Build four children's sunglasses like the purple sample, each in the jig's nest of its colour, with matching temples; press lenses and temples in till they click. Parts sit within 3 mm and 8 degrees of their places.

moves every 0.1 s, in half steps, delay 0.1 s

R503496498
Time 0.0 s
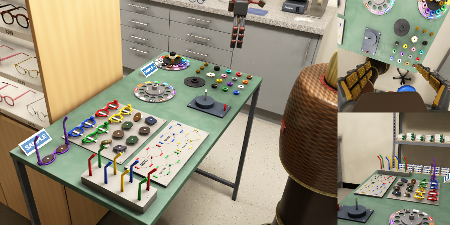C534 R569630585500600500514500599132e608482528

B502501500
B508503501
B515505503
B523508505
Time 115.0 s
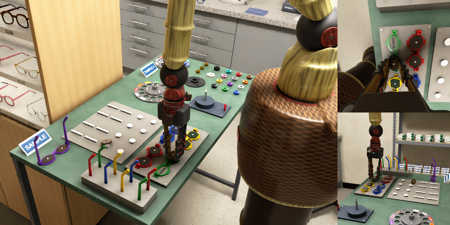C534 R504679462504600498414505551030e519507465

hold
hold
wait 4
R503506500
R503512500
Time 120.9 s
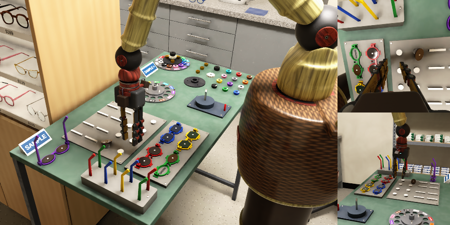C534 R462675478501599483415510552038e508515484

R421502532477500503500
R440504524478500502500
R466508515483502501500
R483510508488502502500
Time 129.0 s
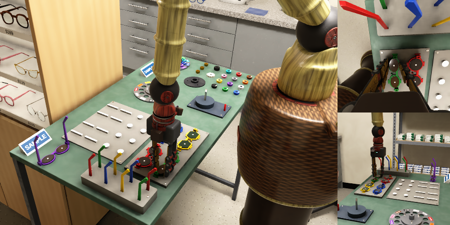C534 R495682447501600500414501551035e514510451

R504490502
R505484503
hold
hold
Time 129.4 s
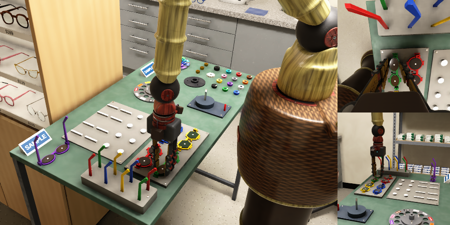C534 R496680448501600500414501551036e515509451

hold
R501496502500500503481
R501496502
R501496502500500500500
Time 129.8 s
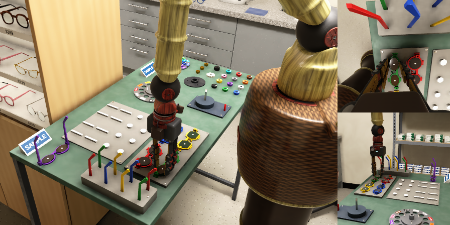C534 R496680448500600500414500551036e515508451

hold
hold
hold
hold
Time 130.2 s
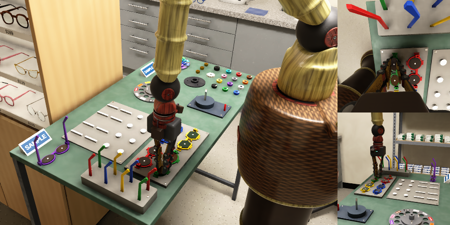C534 R495680448500600500414500551017e515509451

hold
R502504503
R502514503
R502522503
R501528502
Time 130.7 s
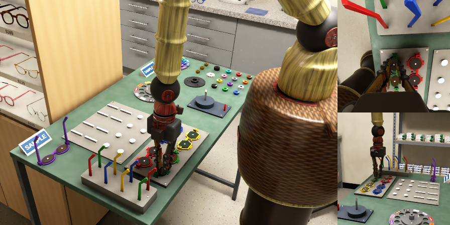C534 R495682448500600500414500551017e514510451

R501530502
R501528502
R501516502
R501504502
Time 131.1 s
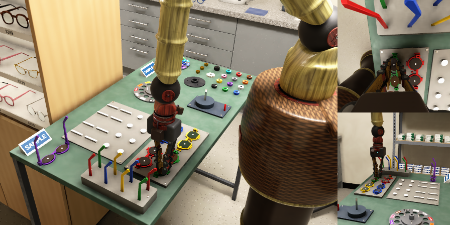C534 R495682448500600500414500551017e514510451

R503502500
hold
R503502500
hold
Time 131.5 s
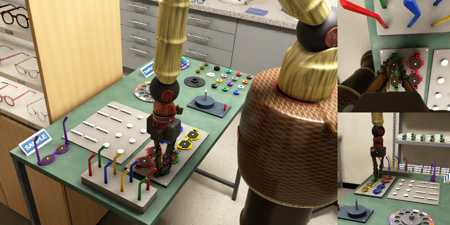C534 R495682448501600500414500551016e514510451

R503500500
R503492500
R501482502
R502466503
